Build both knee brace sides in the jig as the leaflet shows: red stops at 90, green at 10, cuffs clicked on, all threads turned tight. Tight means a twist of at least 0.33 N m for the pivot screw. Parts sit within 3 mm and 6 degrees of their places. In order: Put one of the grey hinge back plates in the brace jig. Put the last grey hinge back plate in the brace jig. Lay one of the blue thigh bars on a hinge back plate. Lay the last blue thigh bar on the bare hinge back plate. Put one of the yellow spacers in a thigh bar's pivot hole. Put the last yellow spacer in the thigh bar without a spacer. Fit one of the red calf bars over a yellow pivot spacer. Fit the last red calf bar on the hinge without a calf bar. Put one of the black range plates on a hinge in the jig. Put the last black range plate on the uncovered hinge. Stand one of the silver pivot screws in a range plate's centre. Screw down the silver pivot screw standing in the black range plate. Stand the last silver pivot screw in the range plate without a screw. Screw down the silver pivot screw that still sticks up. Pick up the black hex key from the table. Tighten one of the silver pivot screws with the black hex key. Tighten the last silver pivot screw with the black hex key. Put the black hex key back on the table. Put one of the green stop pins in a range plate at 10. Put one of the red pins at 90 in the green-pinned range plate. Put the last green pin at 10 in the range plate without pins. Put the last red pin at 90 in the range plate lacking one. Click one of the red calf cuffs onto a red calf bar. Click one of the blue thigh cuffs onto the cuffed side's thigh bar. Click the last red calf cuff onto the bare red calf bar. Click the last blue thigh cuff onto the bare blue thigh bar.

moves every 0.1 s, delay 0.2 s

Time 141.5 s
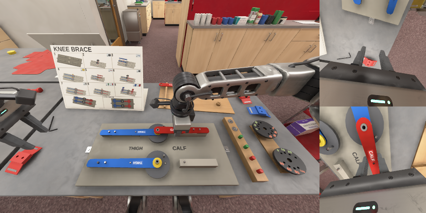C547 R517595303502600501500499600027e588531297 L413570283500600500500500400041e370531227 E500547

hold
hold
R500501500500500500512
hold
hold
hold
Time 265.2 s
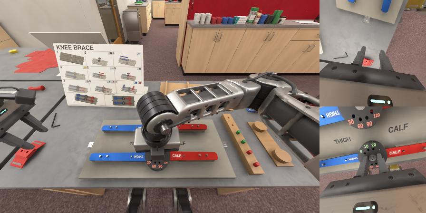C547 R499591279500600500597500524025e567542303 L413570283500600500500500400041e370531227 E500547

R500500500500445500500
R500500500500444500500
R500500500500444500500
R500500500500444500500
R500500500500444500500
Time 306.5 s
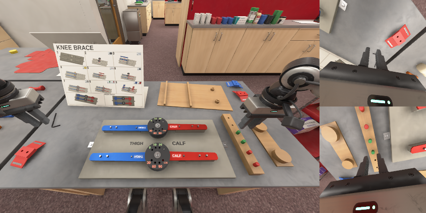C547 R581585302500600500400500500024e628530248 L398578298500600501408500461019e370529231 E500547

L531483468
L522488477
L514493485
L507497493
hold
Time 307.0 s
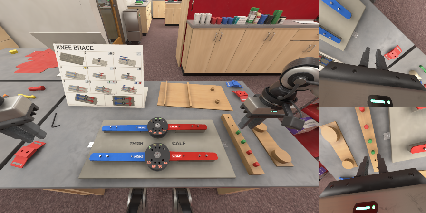C547 R581585302500600500400500500024e628530248 L412570283500600501408500461019e370530226 E500547

hold
hold
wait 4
R500505501
R499512501500499500500
R499521501
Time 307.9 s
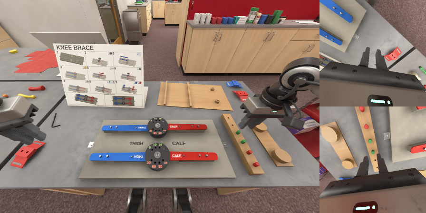C547 R581585302500600500400500500024e628531248 L413570283500600500408500461019e370530226 E500547

R500526501
R500523501
R500515500
R500508500
hold
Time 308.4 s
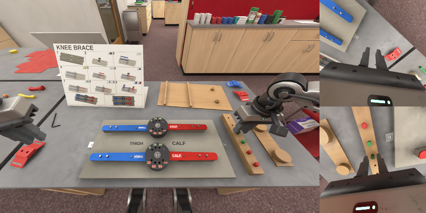C547 R581596303500600500400500499024e628533249 L413570283500600500408500461019e370530226 E500547

hold
R500499500500500501476
hold
hold
hold
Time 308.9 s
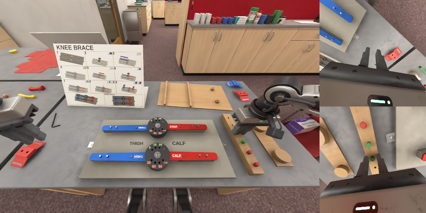C547 R581597303499600500400499500011e628533248 L413570283500600500408500461019e370530226 E500547

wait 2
R500496500
R500491500
R500479500
R497469500500499500500
R484468502500496500500e498493512
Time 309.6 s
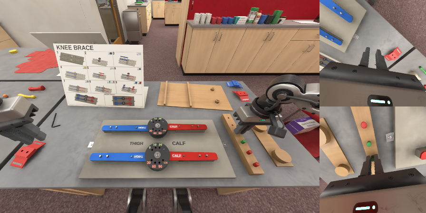C547 R581594303499600500400499500010e628532248 L413570283500600500408500461019e370530226 E500547

R469474504500493500500e492495527
R455485506500489499500e485500541
R445494507500487500500e477503550 Le501503501
R440499508499486500500e471505554
R439500508500486500500e464505553
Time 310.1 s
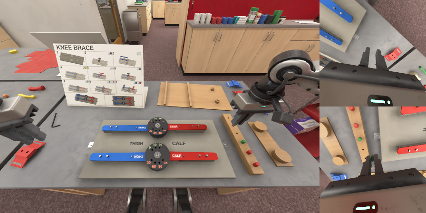C547 R566582305500600500401500486010e622531265 L413570283500600500408500461019e370530226 E500547

R438500508500486501500e458503550
R439500508500485501500e455502545
R439500508500485501500e452500540
R439500508500486501500
R439500508501486501500
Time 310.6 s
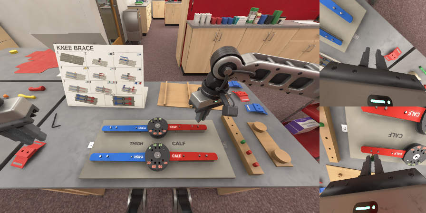C547 R532581309500600499408500460010e598532291 L413570283500600500408500461019e370530226 E500547

R441501508501486500500
R449504507500488500500
R460507505500491501500
R475508503500494501500
R487506503501496501500
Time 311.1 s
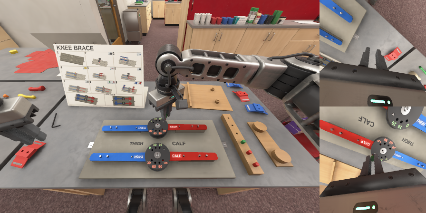C547 R502583313500600499421500439010e571533303 L413570283500600500408500461019e370530226 E500547

R495503502
R499501500
hold
hold
hold
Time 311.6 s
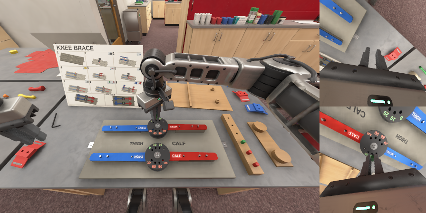C547 R496585314499600500424499435010e568534303 L413570283500600500408500461019e370530226 E500547

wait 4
R501503501
R501505501499500499500
R501504501
R500503500
R500503500
R500503500
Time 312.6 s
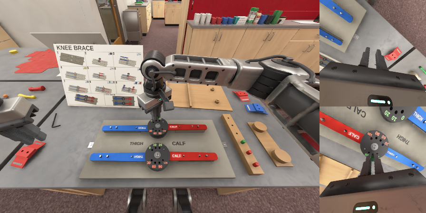C547 R497586314500600499424499435010e568535303 L413570283500600500408500461019e370530226 E500547

R500502500
hold
hold
R500504500
R500507500
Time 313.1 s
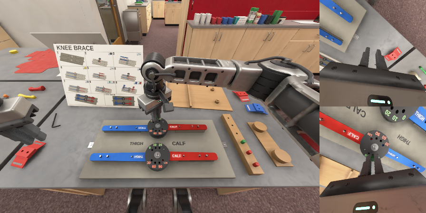C547 R497587314500600499424499435010e568535303 L413570283500600500408500461019e370530226 E500547

R500508500
R500508500
hold
R500502500
hold
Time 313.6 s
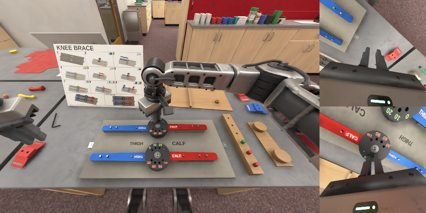C547 R497591314500600499424499435010e568537303 L413570283500600500408500461019e370530226 E500547

hold
hold
R500500500500500500510
R500500500500500500509
hold
hold
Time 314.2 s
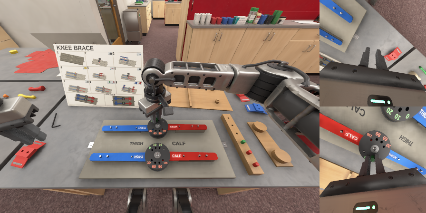C547 R497591314500600499424499435019e568537303 L413570283500600500408500461019e370530226 E500547

R500499500
R500496500
R500488500
R500477500
R512476496499503500500
R534485488498508500500
